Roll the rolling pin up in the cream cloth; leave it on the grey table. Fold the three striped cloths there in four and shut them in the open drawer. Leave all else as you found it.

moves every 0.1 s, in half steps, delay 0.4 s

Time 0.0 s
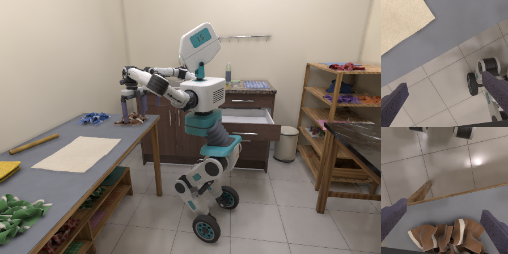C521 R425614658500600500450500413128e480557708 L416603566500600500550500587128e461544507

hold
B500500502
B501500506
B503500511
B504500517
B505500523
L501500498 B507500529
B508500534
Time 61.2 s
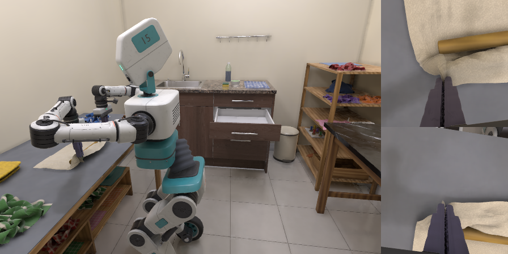C521 R371629568504600499484500401002e400576635 L360629500504600499516500599002e375569428

R475498506499500489500e492480488 L475498503497500488500
R473496505499500489500e488484483 L475498503497500488500
R476498504499500489500e488490483 L476498501499500489500
R479498504497500490500e488490483 L478498503499500492500
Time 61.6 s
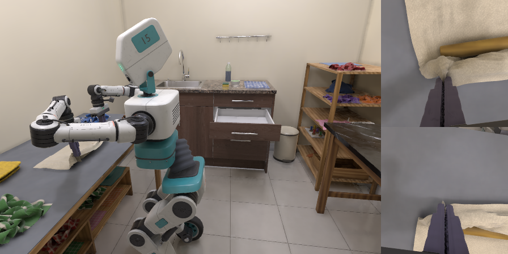C521 R367628569510600498484500401002e399576633 L356628500510600499516500599002e374570430

R482498504499500492500e491488485 L482498504499500492500
R488498503499500494500e491486485 L488500503498500493500
R493498502500500497500 L493500499
hold
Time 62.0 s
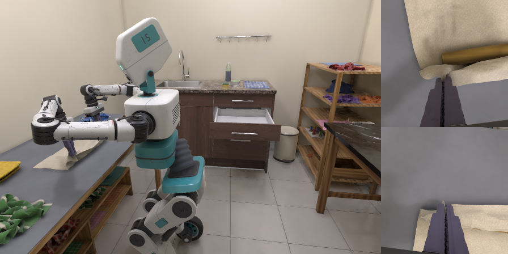C521 R362627570519598497484500401002e396573630 L351627501519598497516500599002e371570436

hold
hold
hold
R500500500503508500500 L498498499499494502500
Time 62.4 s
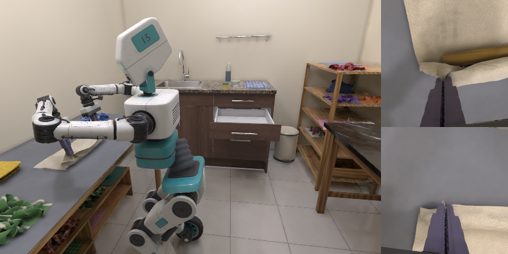C521 R359627571524597496484500401002e395571627 L348627501524597496516500599002e370570440

R497498500504514501500 L497498500496486502500
R496496502504520501500 L496498499496480502500
R495496503506524502500 L496496499495476503500
R496496505506528502500 L496496499495472503500
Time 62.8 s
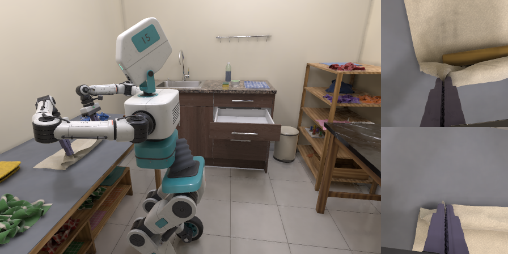C521 R359627571523597496483500401002e395571627 L348627501524597496515500599002e370570440

R496496505509530502500 L495496496493470505500
R495496506509532502500 L494496495493468505500
R495496506509534502500 L494496495492466504500
R495498509509534502500 L492496494492464504500e503484500
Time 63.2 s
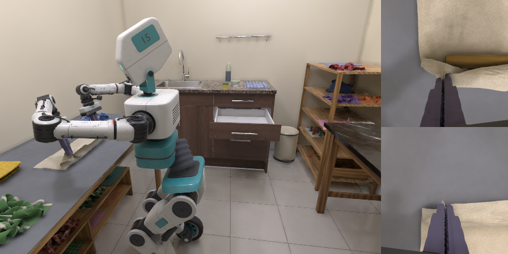C521 R358626571522598496468503405002e395570627 L347626501522597497499504600002e370569439

R496498512509534502500 L493496492491466505500
R496498512510534500500 L493498489491466505500
R496500512512534501500 L492500488491466505500
R496502515512532501500 L490500487492468504500
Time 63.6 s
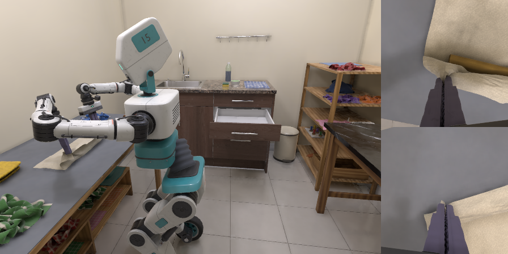C521 R357625571519598496446507416002e395569628 L346625502520598498475507597002e371568439

R496500518510532500500 L490500487490468503500
R494500518510534500500 L488502486489466504500
R492502519512534501500 L487502484488466506500
R492502519513534500500e503486500 L486502482489464504500
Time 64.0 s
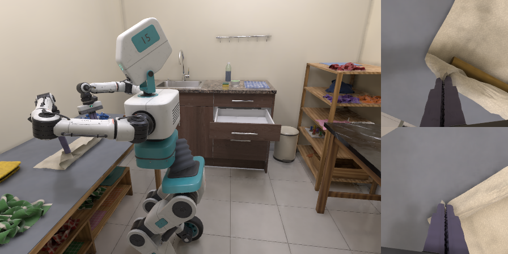C521 R356624571516599495427509432002e396568628 L345624502517599500453509588002e371566438

R494502521513536500500 L486502482489464504500
R494502521513534500500 L486502482489466504500
R494504523512534501500 L486502479488466503500
R494502523512532501500 L486502479488468503500
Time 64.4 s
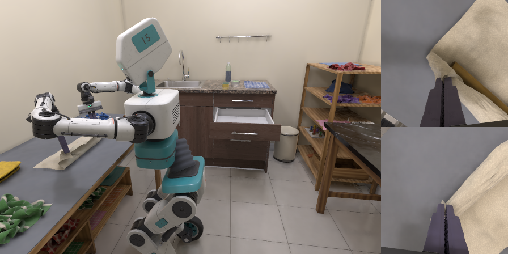C521 R354624572514599495413509451002e397567629 L343624502515599501433510574002e372565438

R493502525511530499500 L486502479489470504500
R495504526512528497500 L487502477489472504500
R496504525511524499500 L489504476488474503500
R497504526513520500500 L489504476488478503500
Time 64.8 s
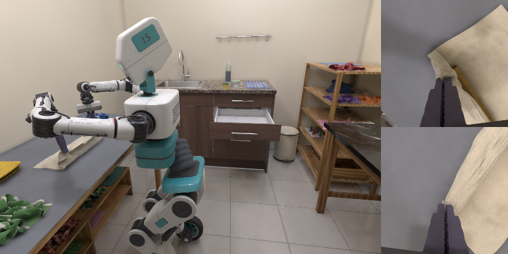C521 R352624572511599494404509474002e397565629 L341624503513599502417510555002e372564438

R499504527511516499500 L489502476488484503500
R500502526511510499500
hold
hold
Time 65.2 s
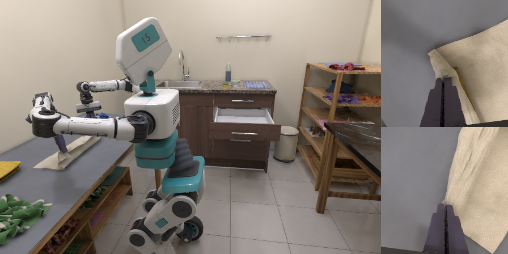C521 R350624572510599494401509492002e397565629 L340624503512599503408510539002e372564438

hold
hold
hold
R501506521 L495504478
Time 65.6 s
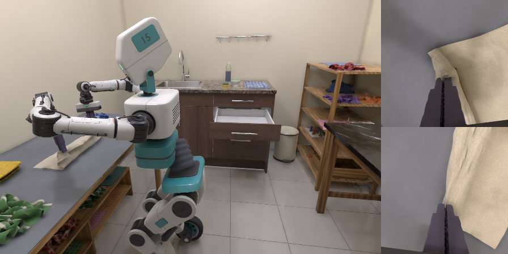C521 R350624572509599494400509497002e397564629 L339624503511599503407509535002e372564438

R498506516 L492506484
R494506513 L490506490e499488514
R493506509 L489506494492498501500e498490516
R493506509 L490504497
R491504508 L488504496
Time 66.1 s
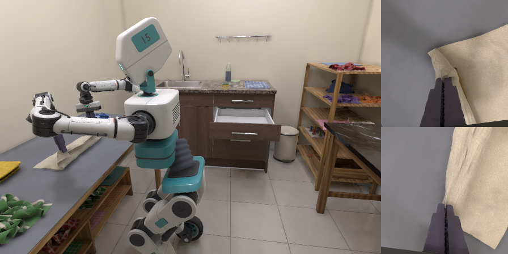C521 R350624572509599495400509497002e397564628 L339624503511599502407509534002e372564438

R490506510 L488506496
R490510510504500498500 L488510496
R489512511 L487512494
R487514513 L485514493496498499500
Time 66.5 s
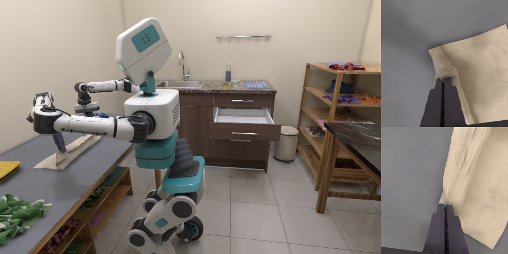C521 R348625572510599497400510498002e395564626 L337625505511599500406510533002e371563441

R486516512502500497500 L482516494
R486518512 L481518495497500498500
R486518512502500497500 L482518494
R486518512 L484518495496500499500
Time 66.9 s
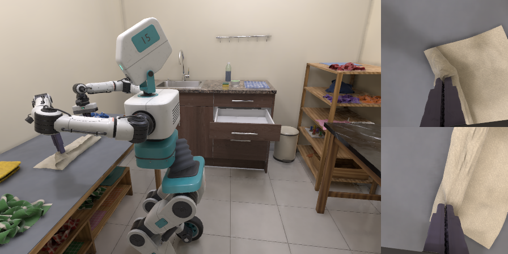C521 R345626572510599497401510498002e394565624 L335626505511599500406510533002e370564443

R489518511504500498500 L484516495496500499500
R490516513505500497500 L485514493
R491512511 L488512493
R493510509 L491510493496500499500
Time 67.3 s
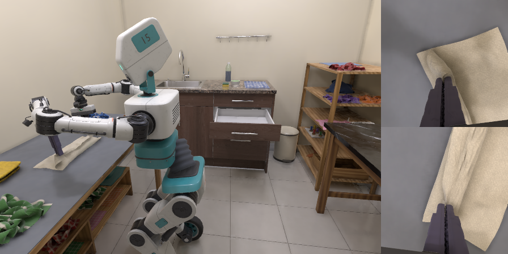C521 R342629573512599496401512498002e392567622 L332629506513599500406512533002e369566446

R497508510503500500500
R500504510 L497504490
L497502490
hold
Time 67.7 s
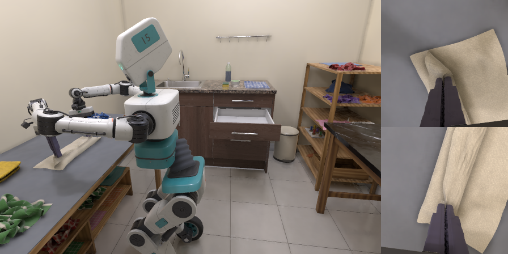C521 R339632573513599497401513498002e391569620 L329632507513599500406513533002e368567449

hold
R498504509 L495504493
R493506509 L492506494
R490508510 L488508496498500503500
R489508507504500501500 L487508497
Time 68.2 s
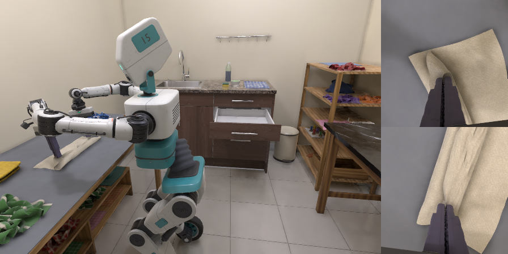C521 R339633574513599497401513498002e391569620 L328633507514599499407513533002e368568450

R492510507503500502500 L490508497
R494512508 L491510495
R497514508 L494512495
R498514506 L497516495
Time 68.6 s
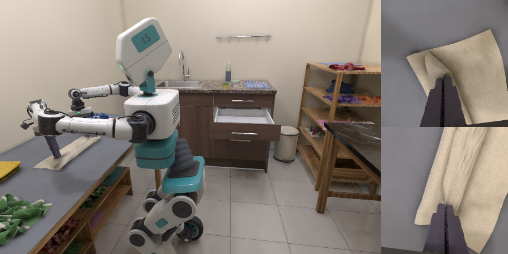C521 R337634574513599497401513498002e390569619 L327634507513599499407513533002e368568451

R501516506 L498516493
R501516506 L501516493
R502514507 L501514493
R502512507 L499512494
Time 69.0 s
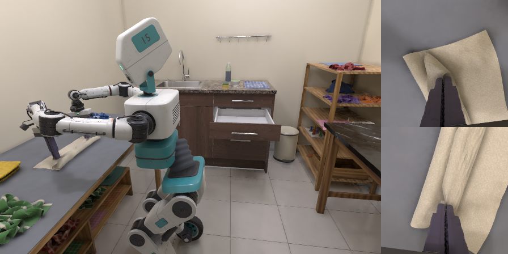C521 R336636574512599497401512498002e390570619 L326635508513599499406512533002e367569452

R503508505 L501508493
R505506504502500497500 L503504492
R509504505502500494500 L506504492497500498500
R512506504502500494500 L509502492497500495500
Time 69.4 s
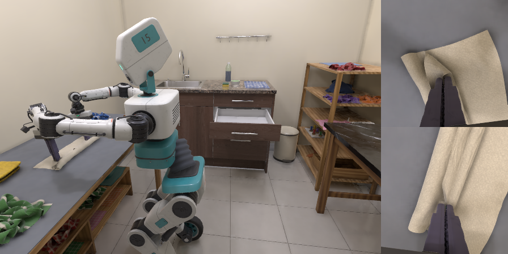C521 R336638574512599497401512498002e390572619 L326638508512599499406512533002e367571452

R515506504501500493500 L513502493496500492500
R518504504502500491500 L517504491496500492500
R520504503500500490500 L517504491496500492500
R520504503500498490500 L516502490496500492500
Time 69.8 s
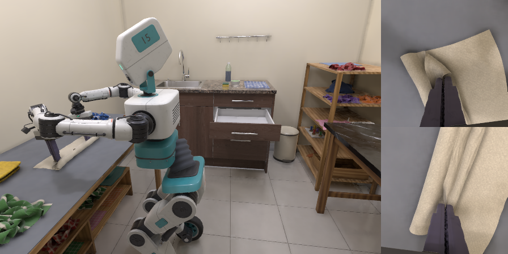C521 R337639574513599497401513498002e390572619 L326639508513599499406512533002e367571452

R520506503502498491500 L515502491496500492500
R519508502502500491500 L513502493495500493500
R518508504502500491500 L512502492497500495500
R515508504 L509504492497500495500
